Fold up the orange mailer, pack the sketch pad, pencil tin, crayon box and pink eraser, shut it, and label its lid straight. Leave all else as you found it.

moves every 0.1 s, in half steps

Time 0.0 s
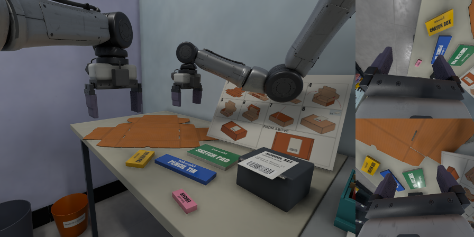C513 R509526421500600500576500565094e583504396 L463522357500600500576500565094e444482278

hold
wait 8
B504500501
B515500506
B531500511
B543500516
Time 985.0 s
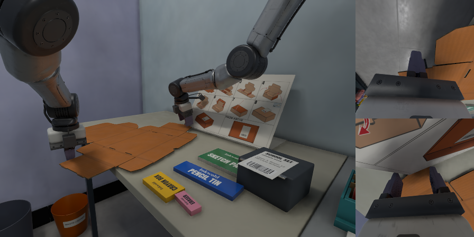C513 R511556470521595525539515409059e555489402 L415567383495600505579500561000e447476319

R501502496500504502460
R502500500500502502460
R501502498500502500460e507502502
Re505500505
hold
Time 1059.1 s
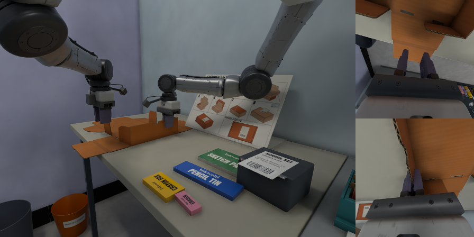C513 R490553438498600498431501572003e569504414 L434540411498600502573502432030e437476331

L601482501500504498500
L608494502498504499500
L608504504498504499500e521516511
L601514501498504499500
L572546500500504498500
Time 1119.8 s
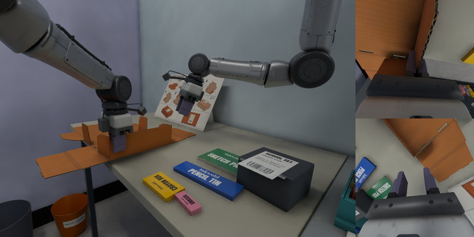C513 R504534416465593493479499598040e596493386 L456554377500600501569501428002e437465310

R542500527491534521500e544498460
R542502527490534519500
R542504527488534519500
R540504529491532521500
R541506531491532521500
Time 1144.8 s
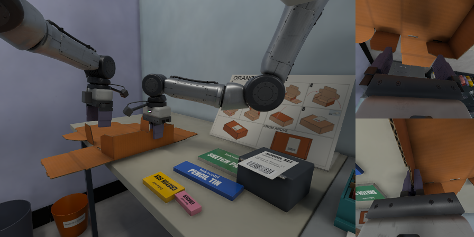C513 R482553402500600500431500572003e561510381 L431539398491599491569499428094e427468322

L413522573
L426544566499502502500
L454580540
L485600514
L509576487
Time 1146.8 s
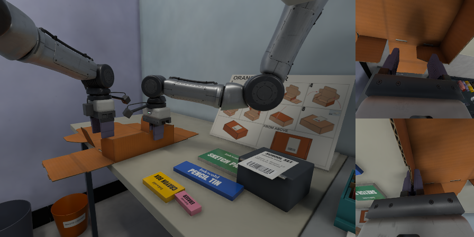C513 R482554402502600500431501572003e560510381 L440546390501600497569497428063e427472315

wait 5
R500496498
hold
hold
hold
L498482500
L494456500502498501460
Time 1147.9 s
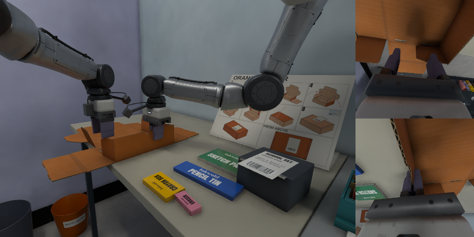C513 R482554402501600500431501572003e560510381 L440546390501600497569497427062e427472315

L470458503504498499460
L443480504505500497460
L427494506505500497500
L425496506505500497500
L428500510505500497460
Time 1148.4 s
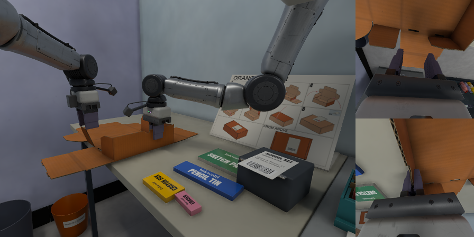C513 R482553402500600500431500572003e561510381 L427540391504600501569498428045e424468313

L429504512507500494460
L438514524507500494463
L451528533505500497500
R500500500 L473546533505500497500e522514548
L494556524505500497500
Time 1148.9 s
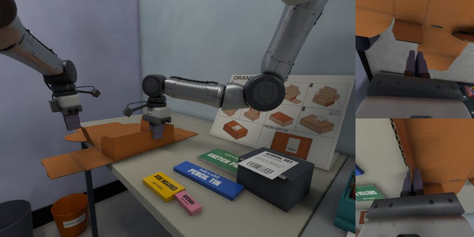C513 R482553402500600500431500572003e561510381 L412545397508599506569499428001e426469320

L515542525
L533520533
L544508543
L546512542
L542528537
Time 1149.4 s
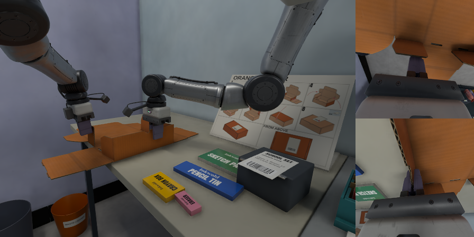C513 R482553402500600500431500572003e561510381 L420551405509599508569499428000e433472329

L535542532
L530544528
L527540526
L521530519
L513520511
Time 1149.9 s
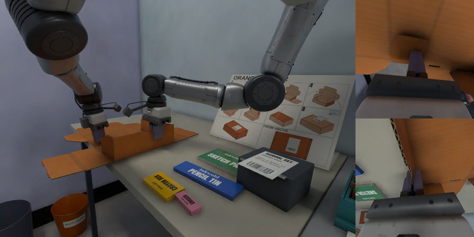C513 R482553402500600500431500572003e561510381 L427561412509599507569499428000e443477340

L505508505
L500502498
L483482482
L461460460
L441446445e433470432
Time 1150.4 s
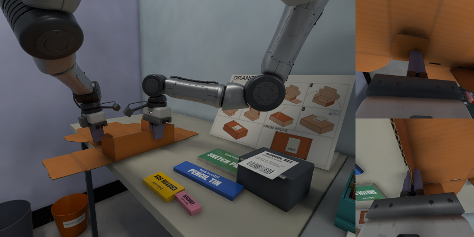C513 R482553402500600500431500572003e561510381 L425558410509599508569499428000e439476335

L441444445
L462432464
L485422489497500503540
L501434518480500519540
L505458536464500536540
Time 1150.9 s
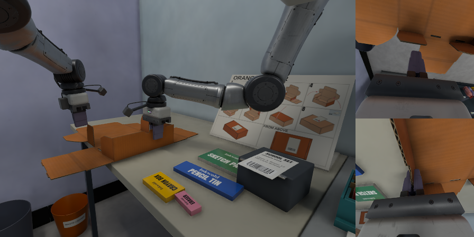C513 R482553402500600500431500572003e561510381 L416541403503600503569499428000e428467326

L508480533470500530540
L503492514487500514540
L497500495497500503540
L497500497500500502540
L501500504500500500540
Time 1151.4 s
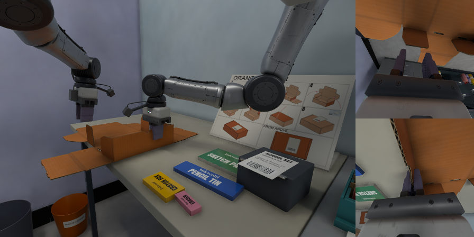C513 R482553402500600500431500572003e561510381 L417539406490599489569499428043e431464335

L501502504500500500540
L500500500500500500540
L500500498500500500533
hold
hold
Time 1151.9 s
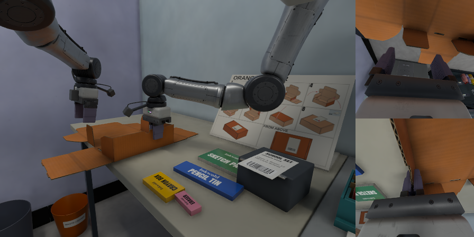C513 R482553402500600500431500572003e561510381 L417539407490599489569499428088e431464336

hold
L503520505
L506540509
L508558508
L507564504
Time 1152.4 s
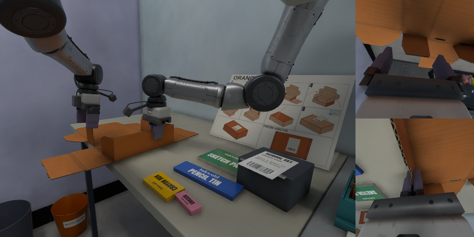C513 R482553402500600500431500572003e561510381 L418546408490599489569499428094e435468339

L506564499
L507556496
L514534488
L520512481
L520488474502498500500e467494461
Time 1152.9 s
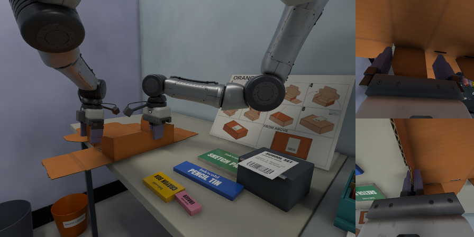C513 R482553402500600500430500572003e561510381 L421557406490599489569499428094e440473340

L523472476503498497500
L529466474504500493500
L532468473508500490490
L534470471509500487500
L533472469507500488500
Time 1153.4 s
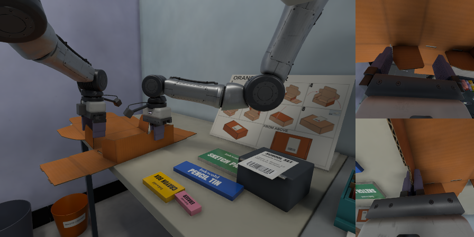C513 R483554402502600499428502569004e561510382 L427548401494600496570501428094e430470327

L538478464505500488500
L545486458
L550498452
L550508454497500495493
L540522463494500493500
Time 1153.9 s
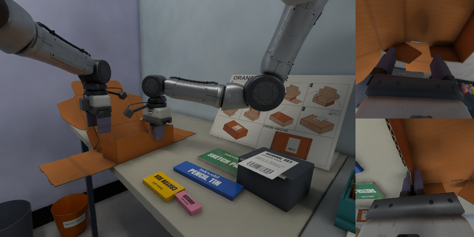C513 R483554402502600499428502569004e561510382 L436543392497600501570503428079e426470316

L525532475494500491487
L515534484
L509534487494500491493
L506532490
hold
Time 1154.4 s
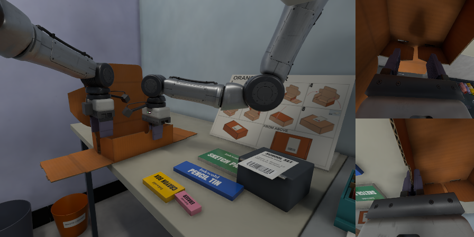C513 R481554402500600500430500571003e561510381 L439546389499600500570500428061e426471314

hold
L503518495495500497493
L505518495
L505514495497500497500
hold
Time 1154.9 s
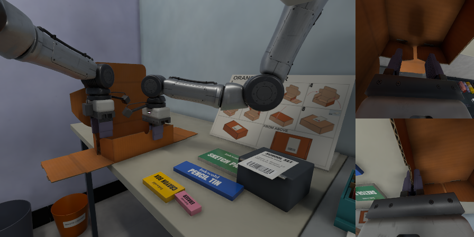C513 R482554402501600500430501571003e560510381 L439546389500600498569499428054e427472314

hold
R502498501499502502513
hold
hold
hold
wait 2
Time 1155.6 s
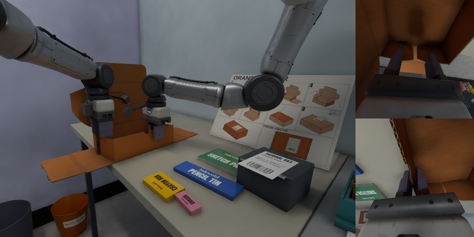C513 R482553402500600500430500572016e561510381 L439546389500600499569499428054e427472314

R504476499500502500500
R507436502500504500500
R516416523500520500500
R528430553498548500500
R540460579498572499484
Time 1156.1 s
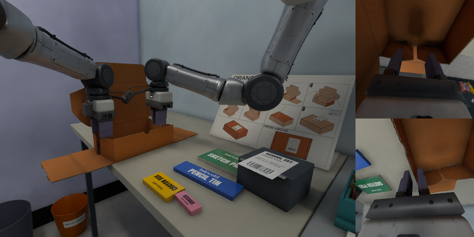C513 R484540407500600499443500582016e561510381 L439546389500600499569499428054e427472314

R548486591498580499500
R549502597498580499500e496498501
R550508599498580500500
R549510597498582500500
R551514596500580498500
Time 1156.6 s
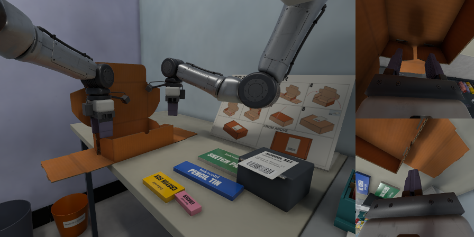C513 R496539432498600497511503599000e559509383 L439546389500600499569499428054e427472314

R554520594500580498500
R558528591500580498500
R559534588500570500500
R556540585500552500500
R546556569500530500500
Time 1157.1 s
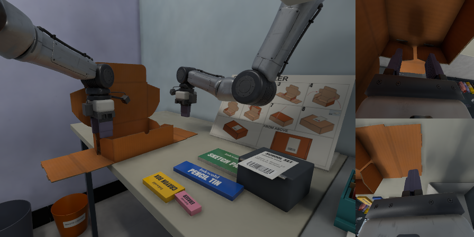C513 R510546455497600497567504574000e558508390 L439546389500600499569499428054e427472314

R530580544500512500500
R515584517
R502564500
R496538493502500500500
R496522491503500497500
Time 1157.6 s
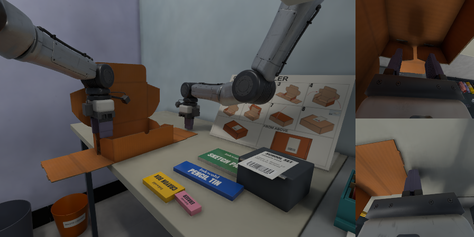C513 R513562461497600497571504570000e560508394 L439546389500600499569499428054e427472314

R496512491
R493506489
R491500488
R491498488
R494488491499500502500
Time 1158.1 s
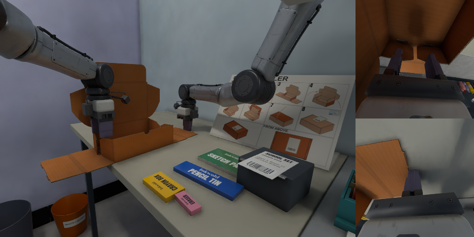C513 R512564459498600499572502570000e559508393 L439546389500600499570499428053e427471314

R494476493495500505500
R493460489494500508500
R491444488492498508500
R485434483493500506500
R481432480493500506500
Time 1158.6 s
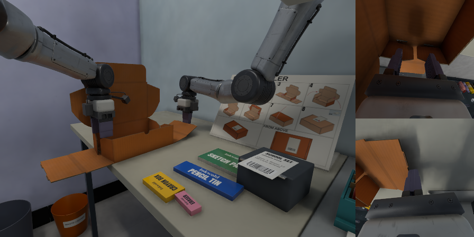C513 R510552458494600494571508570000e558508392 L439546389500600498570499428054e427472314

R480442478e476494485
R483460484
R500494498500500500500
R526536522503500497500
R539576533505500495500
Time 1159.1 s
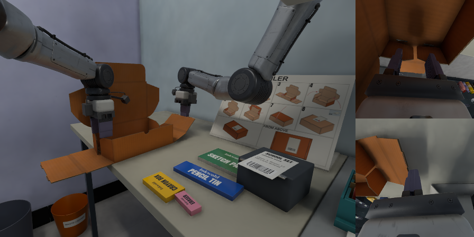C513 R509547457493600494571509570000e556507391 L439546389500600498570499428054e427472314

R534598529506500492500
R518586514506500492500
R501552498505500495500
R491518490504500499500
R488502486502500500500
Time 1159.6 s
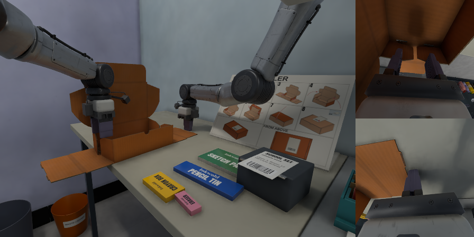C513 R512564460498600498571503570000e559508393 L439546389500600498570499428054e427472314

R488482484499500502515
R487452483495500505500
R474428471492500508530
R461418460490500509500 L502514493
R453424452488500511538
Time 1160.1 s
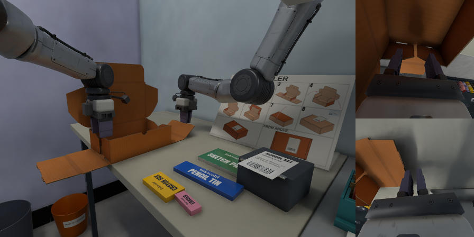C513 R508551456494600495571508570016e556507390 L439546389500600498570499428053e427471314

R452434450487500514500e484498487
R455452452484500517534e495500495
R460472456480500519500e500500500
R463490460475500525518e505500503
R463502458470500530500e512504507
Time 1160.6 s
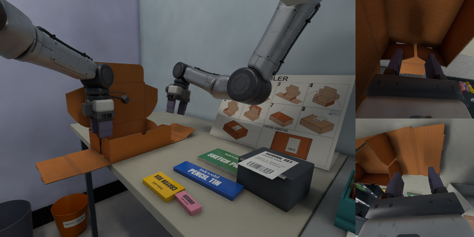C513 R496540444479596480568529567062e554507388 L439546389500600498570499428053e427472314

R460514456469500533500e516506508
R458528455469500533500e511504503
R458528455480500519500e508502500
R460516454500500498500e500500492
R460502456520500481500
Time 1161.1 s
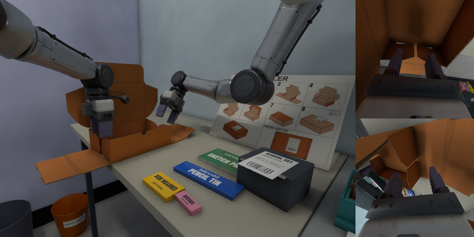C513 R485545434462585463561552559062e556508389 L439546389500600498570499428053e427471314

R460498456530500470500
R468506463533500467497e482494492
R480524478534500465500e486494503
R494530491528500472500
hold
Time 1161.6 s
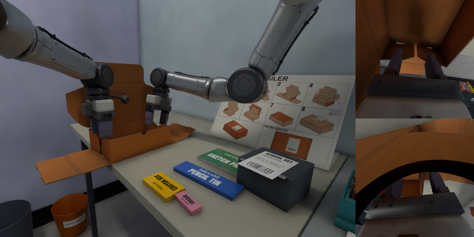C513 R478548426488599489571517569062e552507387 L439546389500600498570499428053e427472314

R502504500503500497500
hold
hold
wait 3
R503502497
R505504497
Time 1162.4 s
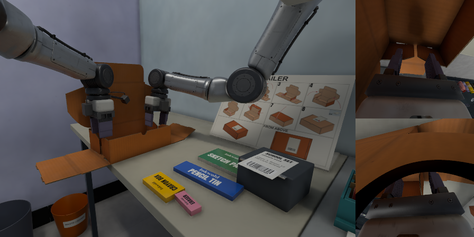C513 R478549426489599490571515569059e552506387 L439546389500600498570499428053e427471314

hold
hold
hold
R504472499500500498460
R507448502500500498460e504500516
R521454519501500498460e521504534
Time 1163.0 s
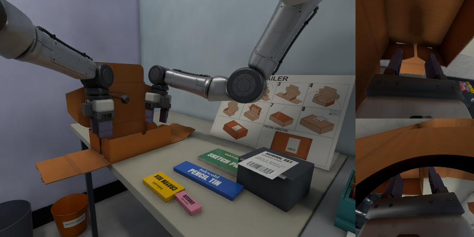C513 R478544426489599490571515569059e552506387 L439546389500600498570499428053e427471314

R541482539503500497500
R551498547503500495500
R550506545503500495500
R545522538505500495500
R537540532
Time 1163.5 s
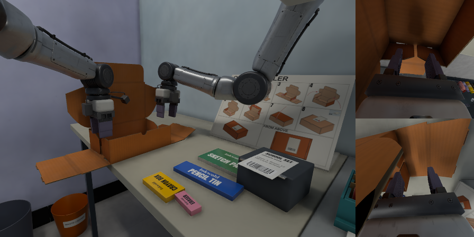C513 R489543437493600493571510570051e560508395 L439546389500600498570499428053e427472314

R521556517503500495460
R510564508505500495460
R504568499505500497467
R503568497505500497500
R503554497
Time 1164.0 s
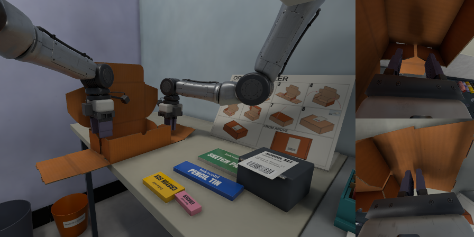C513 R492559440497600497571505570006e562508396 L439546389500600498570499428053e427472314

R501538498
R502524500
R502516500
R507516502 L508514498
R510516508 L510514500
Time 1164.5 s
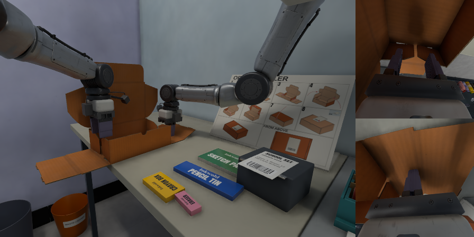C513 R492563439497600497571504570000e561508396 L439546389500600498570499428053e427471315

R515516511 L513514501
R518516516 L515514502
R523516519 L516512504
R525514518 L516514504
R524504513
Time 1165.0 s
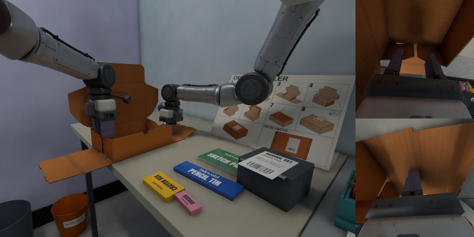C513 R493563442496600497571505570000e562508397 L440546391500600498570498428053e427472316

R520490507
R521462511
R523434519
R532428529
R543436539
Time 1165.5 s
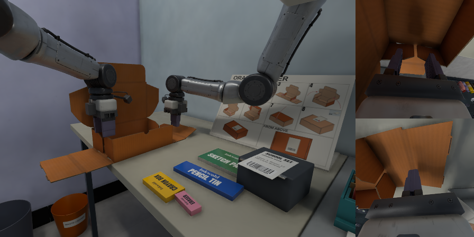C513 R498552446497600498571504570000e566509399 L441546391500600498569498428053e427472316

R553450547
R556462552
R561470553
R558472551
R537482534
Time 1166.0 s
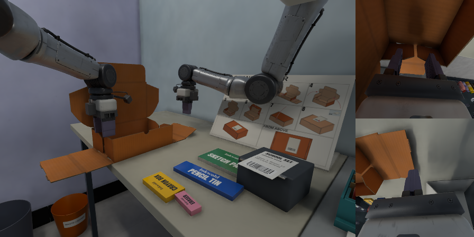C513 R512542459497600498571504570000e574508407 L441546391500600498569498428053e427472316

R516494513
hold
hold
R496538501500498500500 L504516493
R490572502 L504518491
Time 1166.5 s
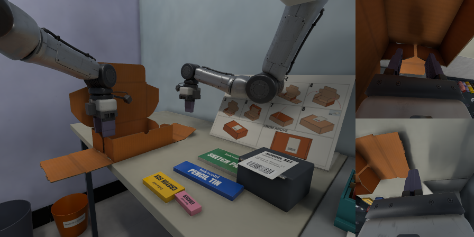C513 R513543462497600498571504570000e575508408 L441546391500600498569498428053e427472316

R494592500
R500588498 L505520488
R500572494
R496550491
R490526484
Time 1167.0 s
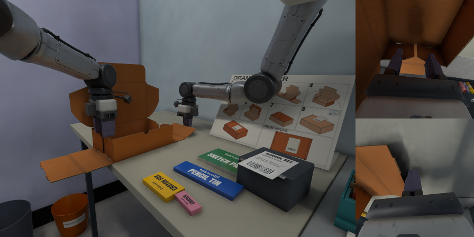C513 R512562461497600497571504571000e573508407 L441546391500600499569499428053e427472316

R487508481
R487488481
R490476484500498500515
R492468484497498503500 L505520488
R490460484493500506530
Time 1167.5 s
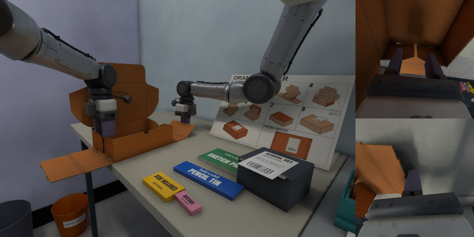C513 R509560459497600498570504571000e572508405 L441546391500600498569499428053e427472316

R481444474491500506500
R467430461491500506535
R459428452490500509500
R459440451487500514532
R462462454482500517500
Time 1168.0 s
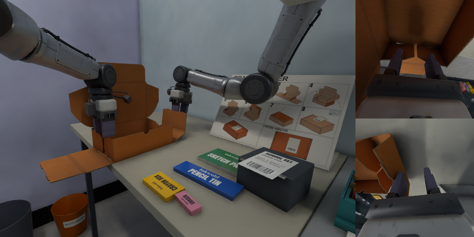C513 R501543450488599489570516570046e568508402 L441546391500600498569499428053e427472316

R465482457477500522516
R462498456471500526500
R459510452470500530500
R459524451468500531500
R459532451472500528500
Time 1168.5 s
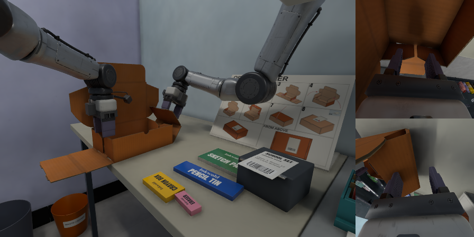C513 R490542440466588467562548562062e563509396 L441546391500600499569499428053e427472316

R459524451490500509500
R461510452511500487500
R462502454528498472500
R465502457533498467497
R475516467536500464500
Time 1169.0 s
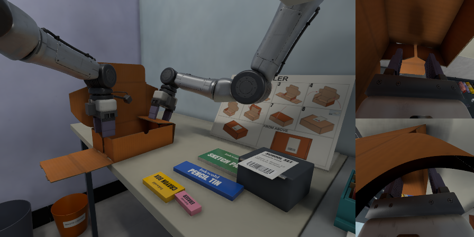C513 R479545429474593474566536566062e556508391 L441546391500600499569499428053e427472316

R487530481533500467500
R498528490521500478500
hold
hold
hold
hold
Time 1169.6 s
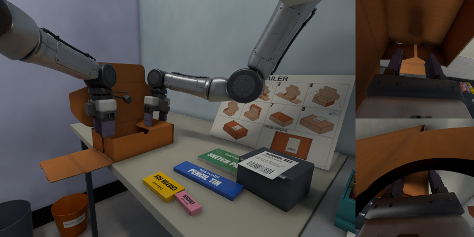C513 R477549427490599490570515570059e553506390 L440546391500600499569499428053e427472316

hold
R504522499515500486496
R506542500528500472487
R509548502532500469500
R514540507527500475475
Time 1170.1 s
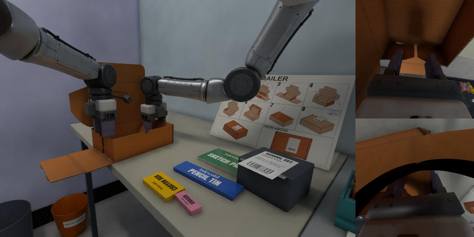C513 R478555428506600507570491571052e551505391 L440546391500600499569499428053e427472316

R517530510520500481500
R514520505513500486490
R513510503506500492490
R516504504505500495490
R518500508503500495490
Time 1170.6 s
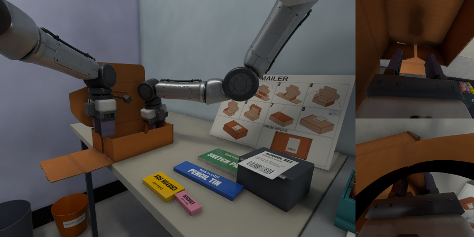C513 R480557430514598515569480569037e550505392 L440546391500600499569499428053e427472316

R521496509503500495490
R519498510503500495490
R514502507503500495490
R512502505501500498490
R511500503501500498490
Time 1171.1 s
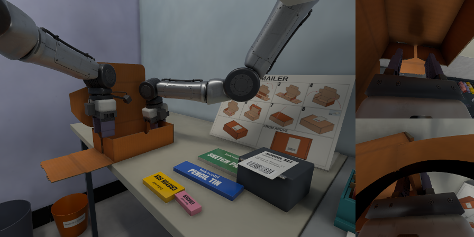C513 R481557431514598515569480569024e551505393 L440546391500600499569499428053e427472316

R511502503501500496490
hold
hold
R506500500501498498492
hold
